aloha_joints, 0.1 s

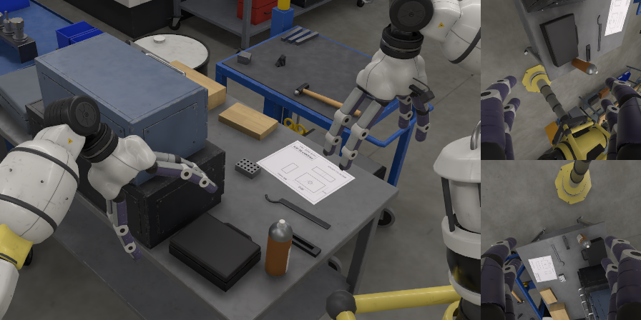R joints 133 10 -92 74 -50 106 138, 571 0 485, 0 0 -100, -37 93 0, 202, tips 29 -117 235, 29 116 235, -29 116 235, -29 -116 235. L joints 134 75 -110 100 -44 95 -37, 552 496 319, -2 -55 -84, 35 -79 50, 202, tips 29 117 235, 29 -117 234, -29 -117 234, -29 117 234. Torso joints 621. Camera -424 526 1269, 76 -15 -63, -16 -99 5
[2.342, 1.302, -1.920, 1.737, -0.775, 1.662, -0.646, 1.00, 0.029, 0.117, 0.235, 0.029, -0.117, 0.234, -0.029, -0.117, 0.234, -0.029, 0.117, 0.234, 2.327, 0.175, -1.598, 1.295, -0.864, 1.854, 2.411, 1.00, 0.029, -0.117, 0.235, 0.029, 0.116, 0.235, -0.029, 0.116, 0.235, -0.029, -0.116, 0.235, 0.621]

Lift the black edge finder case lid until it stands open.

[2.379, 1.294, -1.957, 1.739, -0.782, 1.653, -0.644, 1.00, 0.029, 0.117, 0.235, 0.029, -0.117, 0.234, -0.029, -0.117, 0.234, -0.029, 0.117, 0.234, 2.327, 0.175, -1.598, 1.296, -0.864, 1.853, 2.412, 1.00, 0.029, -0.117, 0.235, 0.029, 0.116, 0.235, -0.029, 0.116, 0.235, -0.029, -0.116, 0.235, 0.621]
